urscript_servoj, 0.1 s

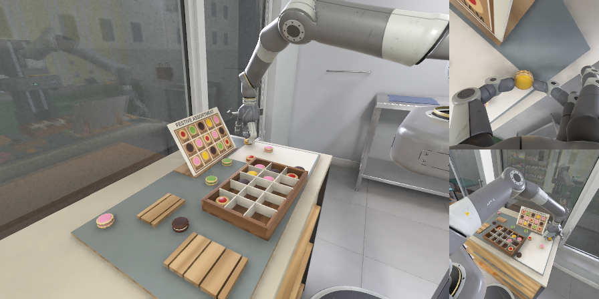R joints -16 70 -44 72 32 67 -18, 726 -103 28, 0 0 -100, 81 -58 0, 32, tips 0 -30 158, 30 113 166, 0 26 160, -30 112 167. Torso joints 881. Base. Camera 123 677 414, 64 -65 -41, -72 -69 -1
servoj([-0.2728, 1.2167, -0.7655, 1.2560, 0.5564, 1.1762, -0.3202])
rq_move(201)
set_thumb([0.000, -0.030, 0.158])
set_index([0.030, 0.113, 0.166])
set_middle([0.000, 0.026, 0.160])
set_ring([-0.030, 0.112, 0.167])
set_torso([0.881])
set_base([0.000, 0.000, 0.0000])

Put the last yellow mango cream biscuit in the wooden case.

rq_move(226)
set_thumb([0.000, -0.027, 0.157])
set_index([0.030, 0.105, 0.171])
set_middle([0.000, 0.020, 0.158])
set_ring([-0.030, 0.106, 0.171])
set_base([0.000, 0.000, -0.0004])
